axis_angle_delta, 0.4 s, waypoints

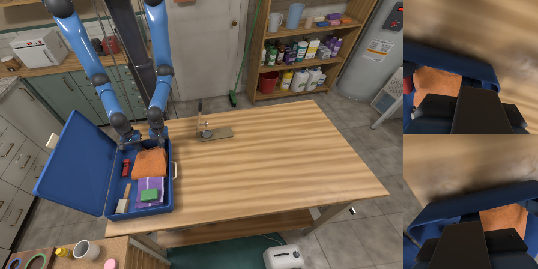R 512 -11 37, 3 11 -99, 1 99 11, 3. L 512 113 38, 4 -10 -99, -5 99 -10, 4. Base. Camera 1174 319 837, -66 2 -75, 13 99 -8

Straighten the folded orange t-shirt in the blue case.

right position: 0.0 -0.1 -0.2; gripper: 0.4
left position: 0.0 0.1 -0.3; rotation: 0.70 -0.04 0.71 0.1; gripper: 0.4
base: 0.0 0.0 0.0
